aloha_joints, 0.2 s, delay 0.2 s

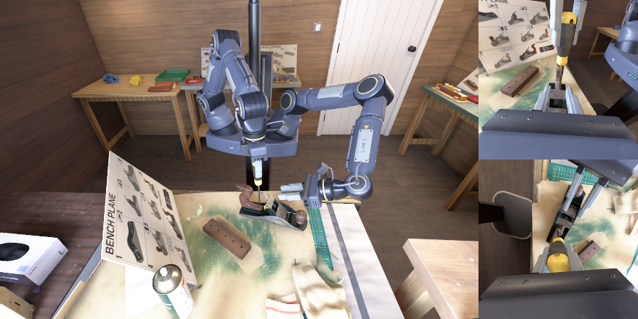R joints -54 56 -31 70 12 69 -84, 484 105 208, 0 6 -100, 93 38 3, 32. L joints 41 54 29 79 -160 -75 -123, 498 197 137, -10 -92 -37, -99 10 0, 30. Torso joints 589. Base. Camera 1038 204 670, -77 -22 -59, -24 97 -5
[0.724, 0.950, 0.503, 1.376, -2.801, -1.312, -2.140, 0.27, -0.948, 0.976, -0.543, 1.216, 0.213, 1.197, -1.470, 0.29, 0.589, 0.000, 0.000, 0.000]

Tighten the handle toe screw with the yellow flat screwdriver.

[0.723, 0.948, 0.504, 1.376, -2.800, -1.313, -2.138, 0.27, -1.042, 1.039, -0.748, 1.218, 0.405, 1.231, -0.646, 0.00, 0.588, 0.000, 0.000, 0.000]
